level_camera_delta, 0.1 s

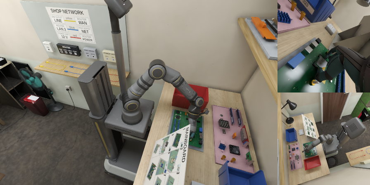R 304 815 463, 0 100 0, -31 0 -95, 21, tips 14 16 91, 14 60 92, 5 38 53. Base. Camera 839, -2 69 72, 100 3 0

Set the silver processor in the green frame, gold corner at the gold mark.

R500503500500500500485t500504498i501495498m500500500
